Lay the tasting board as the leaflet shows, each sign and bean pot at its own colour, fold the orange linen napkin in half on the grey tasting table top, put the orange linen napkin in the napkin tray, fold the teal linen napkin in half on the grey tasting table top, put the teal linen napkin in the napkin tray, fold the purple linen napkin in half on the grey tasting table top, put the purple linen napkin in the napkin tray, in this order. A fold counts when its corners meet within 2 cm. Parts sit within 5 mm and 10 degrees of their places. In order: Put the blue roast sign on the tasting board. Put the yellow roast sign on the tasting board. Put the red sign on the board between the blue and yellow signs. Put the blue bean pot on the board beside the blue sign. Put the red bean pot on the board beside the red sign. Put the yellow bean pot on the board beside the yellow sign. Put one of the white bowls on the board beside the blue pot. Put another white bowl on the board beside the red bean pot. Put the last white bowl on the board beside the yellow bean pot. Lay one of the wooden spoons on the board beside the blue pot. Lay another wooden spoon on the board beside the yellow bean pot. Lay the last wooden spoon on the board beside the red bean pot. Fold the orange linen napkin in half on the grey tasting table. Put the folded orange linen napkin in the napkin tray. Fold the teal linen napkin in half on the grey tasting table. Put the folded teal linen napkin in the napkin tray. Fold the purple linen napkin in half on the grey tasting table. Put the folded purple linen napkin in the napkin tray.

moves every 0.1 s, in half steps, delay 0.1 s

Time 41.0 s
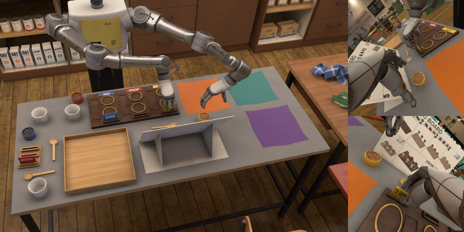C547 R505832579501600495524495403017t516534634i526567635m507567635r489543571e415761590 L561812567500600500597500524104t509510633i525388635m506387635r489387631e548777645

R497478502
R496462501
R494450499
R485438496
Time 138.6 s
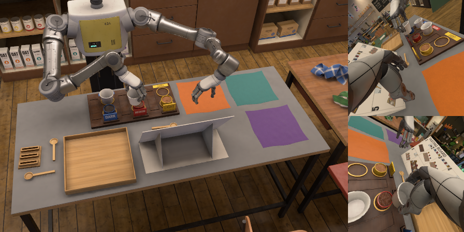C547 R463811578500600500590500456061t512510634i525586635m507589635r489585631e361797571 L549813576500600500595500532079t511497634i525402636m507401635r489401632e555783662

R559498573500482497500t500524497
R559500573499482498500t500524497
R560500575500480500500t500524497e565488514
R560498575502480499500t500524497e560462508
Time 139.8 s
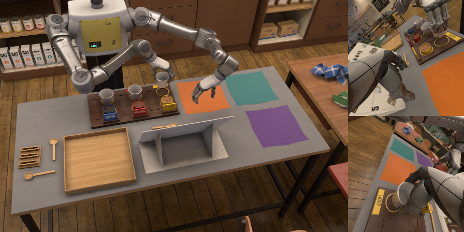C547 R496818618500600500599500489061t512510634i525586635m507589635r489585631e395793581 L549813576500600500595500532079t511497634i525402636m507401635r489401632e555783662

R496536501t499524497
R497530502t499524497
R498520501t499524497i498486498
R498510501t499524497
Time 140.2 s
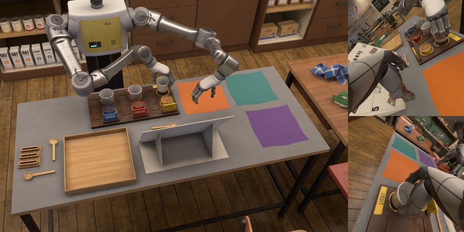C547 R497827619501600500599500489061t512510634i525586635m507589635r489585631e394799582 L549813576500600500595500532079t511497634i525402636m507401635r489401632e555783662

Rt499524497
Rt499524497
Rt499524497
Rt499524497
Rt499524497
R497496500t499524497
R496496498t499524497
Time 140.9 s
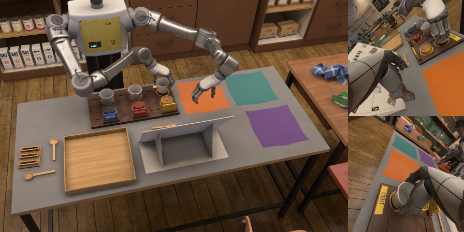C547 R497829618501600500599499489061t512510634i525586635m507589635r489585631e394800582 L549813576500600500595500532079t511497634i525402636m507401635r489401632e555783662

Rt499524497
Rt499524497
Rt499524497
Rt499524497
R498500501t499524497
R498504501t499524497
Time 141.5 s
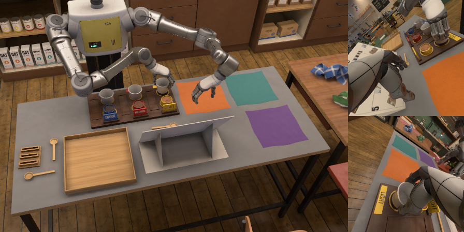C547 R497829618501600500599499489061t512510634i525586635m507589635r489585631e393800582 L549813576500600500595500532079t511497634i525402636m507401635r489401632e555783662

R498506501t499524497
R498508501t499524497
R498510501t499524497
R498510501t499524497
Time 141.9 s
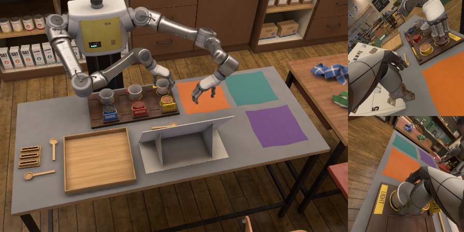C547 R497831618501600500599499489061t512510634i525586635m507589635r489585631e393801583 L549813576500600500595500532079t511497634i525402636m507401635r489401632e555783662

R497508500t499524497
R497508500t499524497
R497506500t498524497
R497502502t498524497
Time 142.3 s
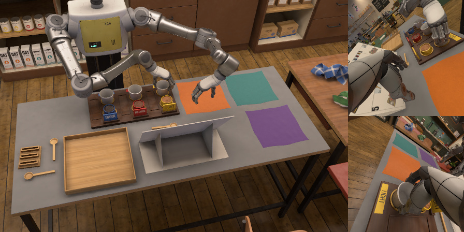C547 R497833618501600500599499489061t512510634i525586635m507589635r489585631e393802583 L549813576500600500595500532079t511497634i525402636m507401635r489401632e555783662

Rt498524497
Rt498524497
Rt498524497
Rt499512499i499493499m500496499r500498500
Rt500501500i500499500m500499500r500499500
Rt500499500i500501500m500501500r500501500
Ri500501500
Ri500501500m500501500r500502500
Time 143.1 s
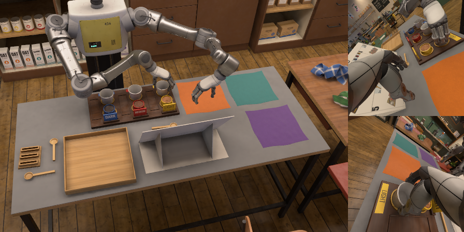C547 R497834618501600500599499489064t511507634i525586635m507590635r489585632e392803583 L549813576500600500595500532079t511497634i525402636m507401635r489401632e555783662

Rt500499500i500501500m500502500r500502500
R498498501t499496500i500505500m500505500r500505500
Rt499493500i500512500m500508500r500512500
Rt499492500i500513500m500510500r500514500
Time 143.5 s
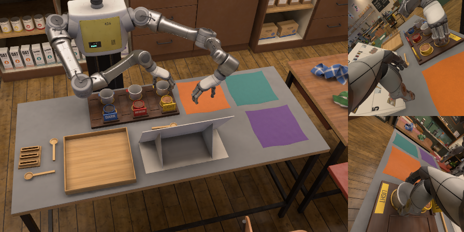C547 R497833618501600500599499489067t511506634i525588635m507592635r489588632e393803583 L549813576500600500595500532079t511497634i525402636m507401635r489401632e555783662

Rt499492500i500512500m500510500r500513500
Rm500507500r500508500
Rt500498500
hold
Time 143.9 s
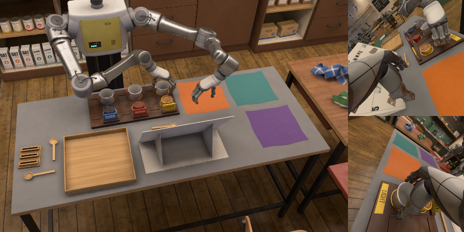C547 R497833618501600500599499489093t510496634i525605636m507605635r488605632e393803583 L549813576500600500595500532079t511497634i525402636m507401635r489401632e555783662

Rt500501500
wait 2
R497492502
R497484502
R498472501
R498462501
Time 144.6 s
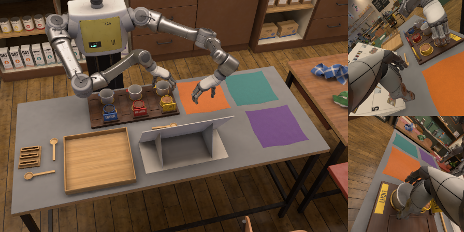C547 R497833618501600500599499489093t510496634i525606636m507606635r488606632e393802583 L549813576500600500595500532079t511497634i525402636m507401635r489401632e555783662

R498456501
R496456501
R492454496
R487456490
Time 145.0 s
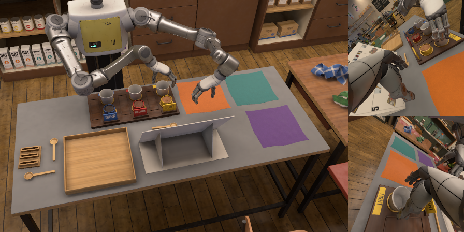C547 R497824618501600500599499489093t510496634i525606636m507606635r488606632e394797582 L549813576500600500595500532079t511497634i525402636m507401635r489401632e555783662

R484462485
R481468481
R484476485
R488484491
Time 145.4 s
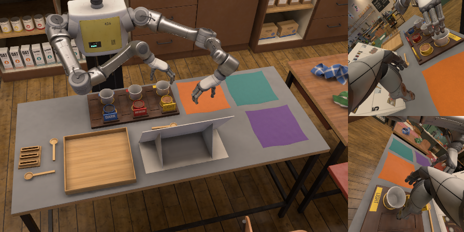C547 R494816614501600500599499489093t510496634i525606636m507606635r488606632e392793579 L549813576500600500595500532079t511497634i525402636m507401635r489401632e555783662

hold
R497496500
hold
hold
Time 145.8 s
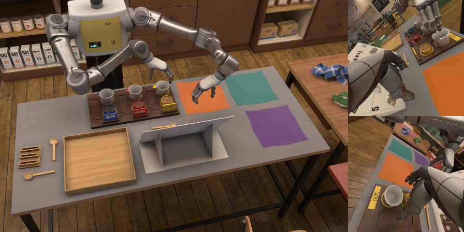C547 R493814613501600500599499489093t510496634i525606636m507606635r488606632e391792578 L549813576500600500595500532079t511497634i525402636m507401635r489401632e555783662

hold
Rt500499500i500501500r500499500
Rt500497500i500504500m500502500r499480498
Rt499495500i500505500m500505500r499451482
Rt499495499i500504499m500506500r500444456
Rr502464446
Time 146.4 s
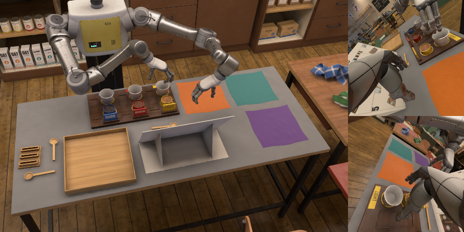C547 R493814613501600500599499489103t509491633i525611635m507610636r487566620e391791578 L549813576500600500595500532079t511497634i525402636m507401635r489401632e555783662

Rr502489462
hold
Rr500500496
hold
